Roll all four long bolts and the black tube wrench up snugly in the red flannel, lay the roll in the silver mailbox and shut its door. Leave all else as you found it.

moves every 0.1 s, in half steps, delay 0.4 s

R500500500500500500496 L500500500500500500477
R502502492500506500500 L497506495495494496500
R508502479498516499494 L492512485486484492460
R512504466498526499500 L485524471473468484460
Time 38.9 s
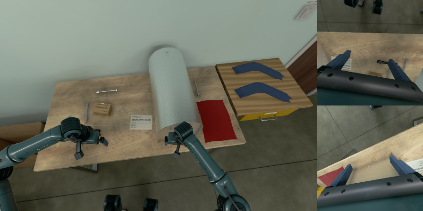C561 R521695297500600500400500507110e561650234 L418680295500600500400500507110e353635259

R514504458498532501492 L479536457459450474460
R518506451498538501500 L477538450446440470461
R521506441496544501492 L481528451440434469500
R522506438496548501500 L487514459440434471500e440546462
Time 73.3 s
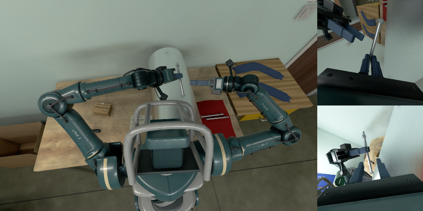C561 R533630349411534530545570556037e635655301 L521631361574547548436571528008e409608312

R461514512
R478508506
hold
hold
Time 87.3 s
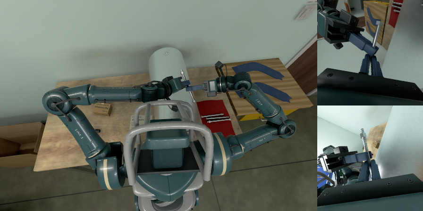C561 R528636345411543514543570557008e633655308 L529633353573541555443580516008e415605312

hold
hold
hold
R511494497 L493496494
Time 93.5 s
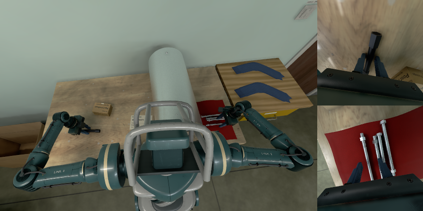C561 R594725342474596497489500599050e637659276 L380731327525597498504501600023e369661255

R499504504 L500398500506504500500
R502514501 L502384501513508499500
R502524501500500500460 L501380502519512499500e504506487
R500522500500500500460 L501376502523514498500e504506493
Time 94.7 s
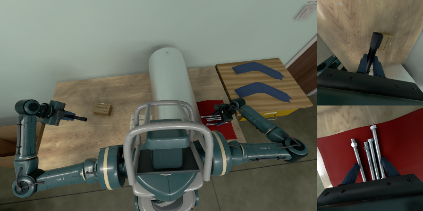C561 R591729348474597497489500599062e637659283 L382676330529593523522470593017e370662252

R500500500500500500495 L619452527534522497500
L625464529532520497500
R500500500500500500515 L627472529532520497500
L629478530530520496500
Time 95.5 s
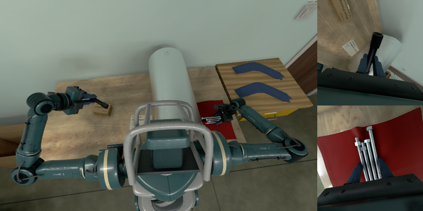C561 R591729348474597497489500599047e637659283 L424646340544571555546430555017e369656263

L629480528530518498500
L627480527530518496500
L628478525530520496500e544452593
L630478526530520498500e556450597
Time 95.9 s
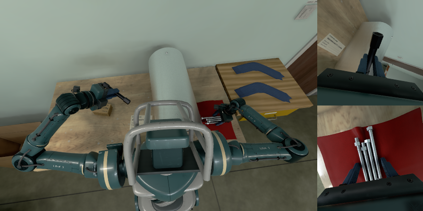C561 R591729348474597497489500599062e637659283 L451642346553558562551420532017e370649275

L630478526530518498500e568452598
L630478526530518496500
L625478527530518496500
L625478527530518498500
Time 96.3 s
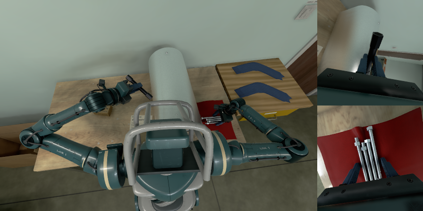C561 R591729348474597497489500599062e637659283 L478637351562543565552415506017e377639295

L622480526530518498500
L597484519523514498500
L565490514515508498500
L531494509509504498500
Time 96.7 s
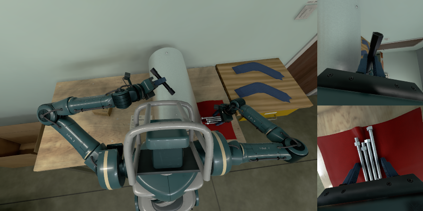C561 R591729348474597497489500599062e637659283 L505632357572528564550416481017e393631315

L509498505
L499500502
hold
R500496500
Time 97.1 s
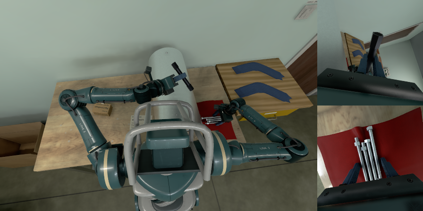C561 R591729348474597497489500599062e637659283 L526629360578517560547420462017e409630328

R500476500
R498452499
R498424499499502504500
R498400501498506508497
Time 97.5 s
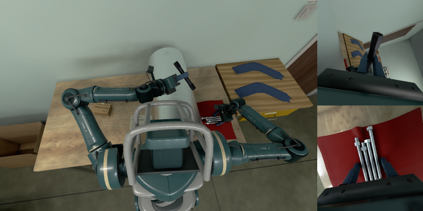C561 R591729348474597497489500599062e637659283 L527628361579516559546421460017e410630329

R496384501496512513500e502506492
R494372500495516519500e501510496
R493366502495520524500
R493364502495522526496
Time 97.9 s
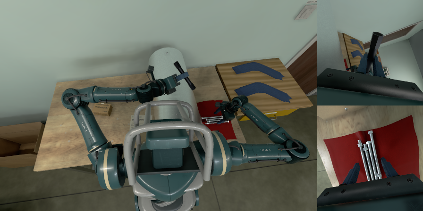C561 R591719348474596497490500599062e637659281 L527629361579516559546420461017e410630329

R487364503492522527500
R478364504492524529500
R461368506494524529500
R445372505494524529500
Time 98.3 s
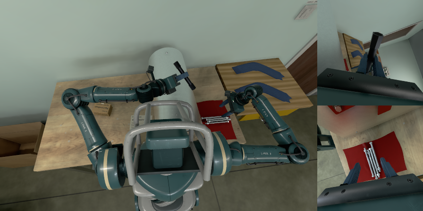C561 R590693348462592498501502600059e637660280 L527628361579516559546421461017e410630329

R425380508491526531500
R412390511491526531497
R399402511493526531500
R389410512494526529500
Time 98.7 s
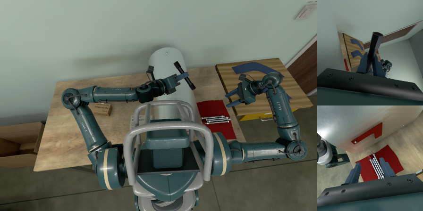C561 R585665348445583503517508598055e637659287 L527629361579516559546420461017e410630329

R382422513494524528500e482474555
R385432511494522528500
R406448509496516522500
R436468507498512516500
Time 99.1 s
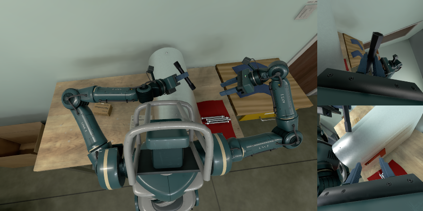C561 R568642350430571510532518593052e635656299 L527629361579516560546420461017e410630329

R465484505
hold
hold
hold
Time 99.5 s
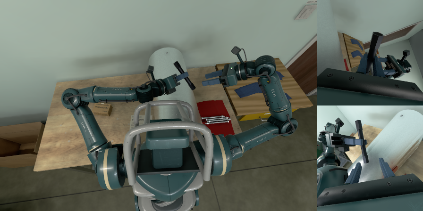C561 R545628352421558519542528586052e631650310 L527628361579516560546421461017e410630329

R486510504
R471520508
R457530511
R453532512
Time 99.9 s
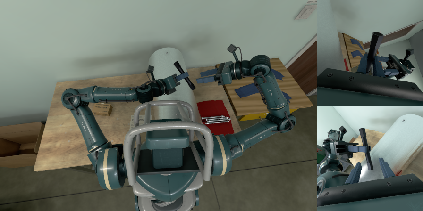C561 R541626352420555522543530585052e630649312 L527629361579516559546421461017e410630329

R457530511
R466524509
R482514505
R493504502
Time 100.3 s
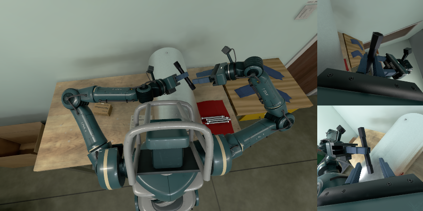C561 R536629354420555521543530585052e629649315 L527629361579516559546420461017e410630329

hold
R500500500500500500460
R500500500500500500460
R500500500500500500460
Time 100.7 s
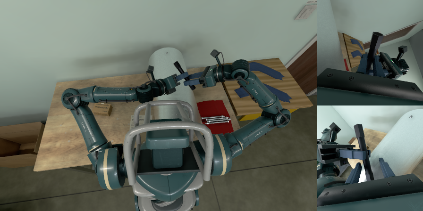C561 R529634356419555521543530585052e627649318 L527629361579516559546420461017e410630329

R500500500500500500461
R502500501
hold
hold
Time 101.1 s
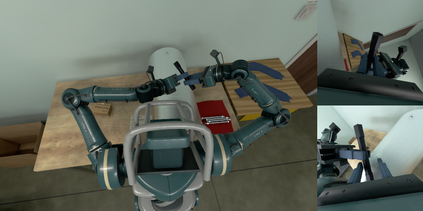C561 R528634356419555521543530585039e627649318 L527629361579516559546421461017e410630329

hold
hold
hold
hold
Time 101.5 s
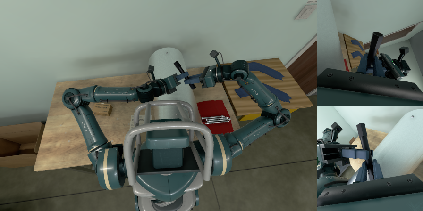C561 R528634355419555521542530585017e627649318 L528629362578516560547421461017e410630329

hold
L498498493500502500523
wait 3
L500500500
hold
hold
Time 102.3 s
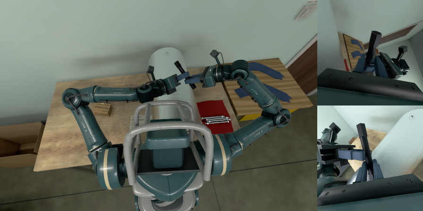C561 R528634356419555521543530585017e627649318 L527629361578516560546421461031e410630329

hold
R509492496 L491498493
R529482494 L476496483
R557480489501498496500 L454488471500498500500
R587488485502492492500 L433480465496492499500
R609506483504488487500 L413470476492478498500
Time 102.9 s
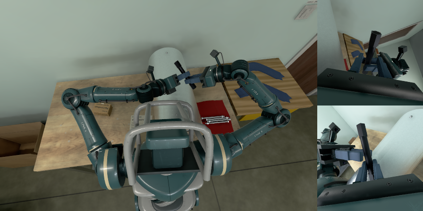C561 R529634356420555521543530585017e627649318 L527629361579516560546421461040e410630329

R620528486503482480500 L401460499484460498500e455462431
R624546489505480476500 L393450518480446498500
R624554489505480474500 L389446527476440497500
R619562490505478474500 L389450531476438497500
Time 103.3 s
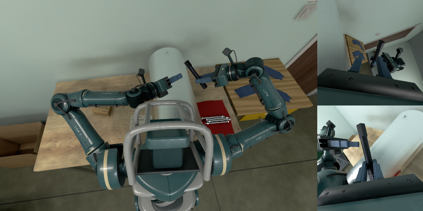C561 R543631353421558519541527587017e630651312 L516625355576517563547420464040e402629323

R613576490506476472500 L391458532476438497500
R598592492506476471500 L401476535475438499500
R585606493507476469500 L407494534473436499500e525460484
R566618494506474471500 L417514535474436497500e533462495
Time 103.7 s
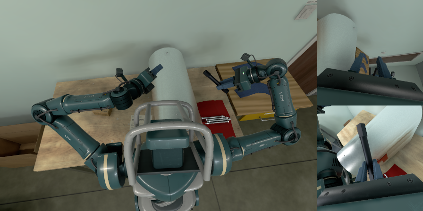C561 R569641351429570511532518593017e635655301 L493615358548526584553416496040e394621310

R550624493506476472500e504512457 L426532535476436497500e520478502
R537628496506478472500 L435548538476436497497e542478522
R525630499506478472500 L444564538476434497497e548482530
R517630499505478474500 L452576538475436499500e554476523
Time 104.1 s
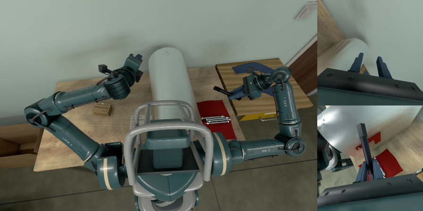C561 R588661349444583503517508598017e637658290 L472611365508542590545418534040e397613304

R509628498505478476500 L458590538475438499500e560470515
R507608498506482479500 L469582531480448498500e559470510
R504580499504488485500 L480564521486460498500e546484515
R502546499503492490500 L489538511492476498500e527498516
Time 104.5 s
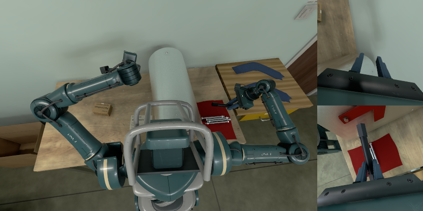C561 R595688349461592498501503600017e637660281 L459622373469557576520426564037e405608308

R500518500
L499504502
hold
L500500500
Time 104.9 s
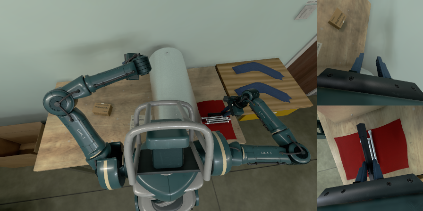C561 R596709348473596497490500599017e637659279 L453638378447566553495435576037e416603311

R500508500
R500526500
R500544500
R500560500
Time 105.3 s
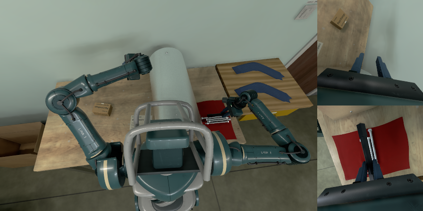C561 R596710348475597497489500599017e637659280 L452639379446567552493435576037e418604312

R500560500
R502546499
R500528500500500500510
R500512500500500500507
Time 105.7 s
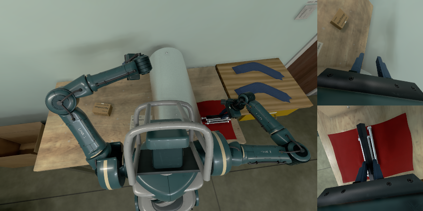C561 R596717348474597497489500599017e637659280 L452639379446567552493435576037e417604312

hold
hold
hold
hold
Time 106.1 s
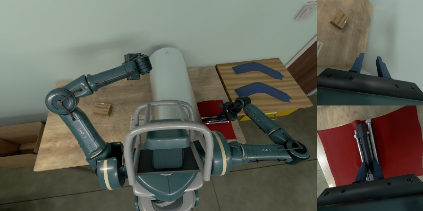C561 R596726348474597497489500599023e637659281 L452639379446567552493435576037e417604312

hold
hold
hold
hold
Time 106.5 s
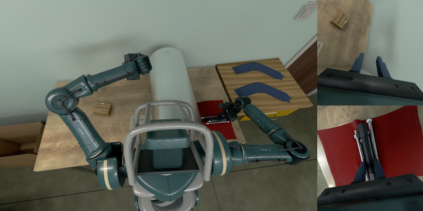C561 R596726348474597497489500599024e637659281 L452639379446567552493435576037e417604312

hold
hold
hold
R500478500
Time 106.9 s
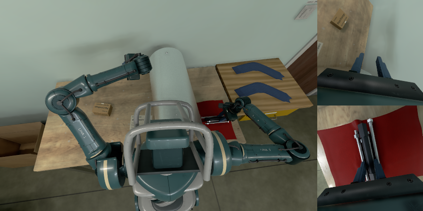C561 R596726348474597497489500599024e637659281 L452639379446567552493435576037e417604312

R495452503499500502504
R480432513499500510500
R457428527498500520510
R426452550497502534500
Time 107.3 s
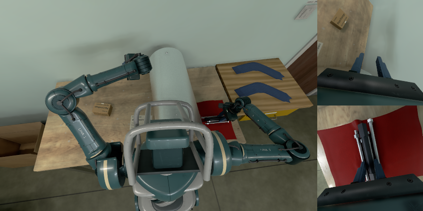C561 R596726348474597497489500599024e637659281 L452639379446567552493435576037e417604312

R398478569495502548500
R385494578495502555500
R389496577496502553500
R412498561496502543500
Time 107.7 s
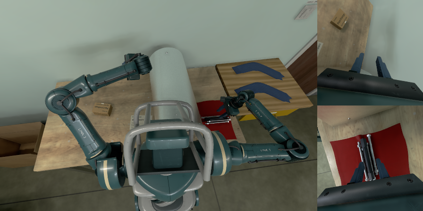C561 R590712352465593496489500599035e637659283 L452639379446567552493435576037e417604312

R441500542498502529503e487508548
R471500521500502515500e494500523
hold
hold
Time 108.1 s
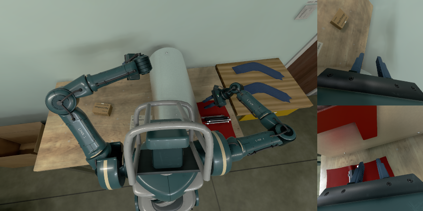C561 R567710368433574493490501599035e635662301 L452639379446567552493435576037e417604312

hold
hold
hold
hold
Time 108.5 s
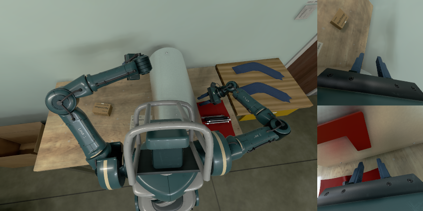C561 R562710372426567493491500600038e633663307 L452639379446567552493435576037e417604312

B498498500
B496494500
B495491500
B493488501
B492485501
B490482501
B488479501
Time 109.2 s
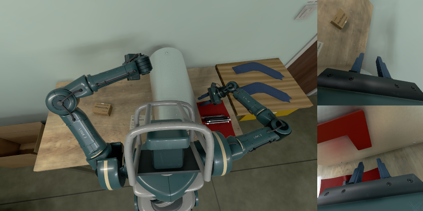C561 R563710371426567493491500600038e634663307 L453639378446567552493435576037e418604311

B487476501
B486474501
B484472501
B483470501
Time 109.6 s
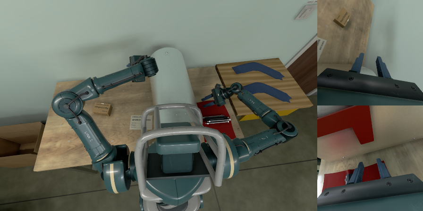C561 R569710368426567493491500600038e640663304 L459639375446567552493435576037e425604309

B482468501
B481466502
B480464502
B479463502
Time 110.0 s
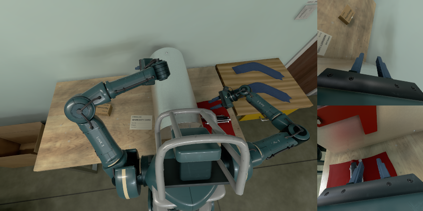C561 R580710364426567493490500600038e652663300 L471639371446567551493435576037e436604304

B478462501
B478461502
B478460502
B478459502
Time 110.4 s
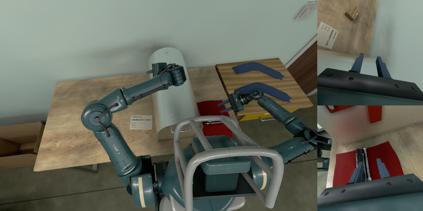C561 R595710358426567492490500599038e667663294 L485639364446567551492435576037e451604297

B477459501
B477460502
B477460502
B478460502
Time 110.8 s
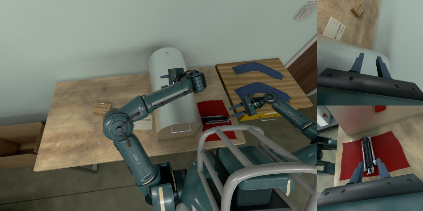C561 R612710351426567492489500599038e684663288 L502639357446567551492435576037e469604289

B478461501
B479462502
B479463502
B480465502
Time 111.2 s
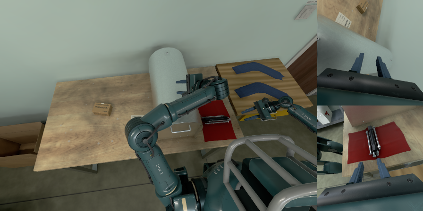C561 R630710344426567491489500599038e703663281 L520639349445567551492435576037e487604282

B481467501
B483468501
B484470501
B484472501
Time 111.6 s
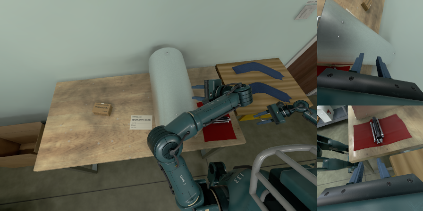C561 R647710338426567491488500599038e720663275 L537639342445567550491435576037e504604275

B485475501
B487478501
B489480501
B491483501
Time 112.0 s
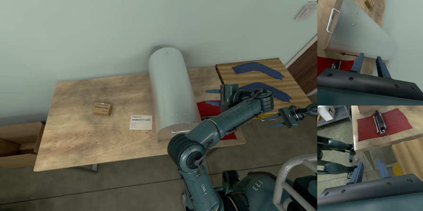C561 R661710333426567491488500599038e734663270 L552639337445567550491435576037e519604269

B492486501
B494489501
B496492500
B497495500
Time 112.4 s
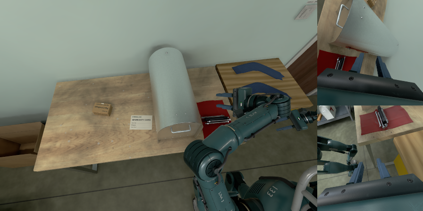C561 R671710329426567491488500599038e745663266 L562639332445567550491435576037e529604264

hold
hold
hold
hold
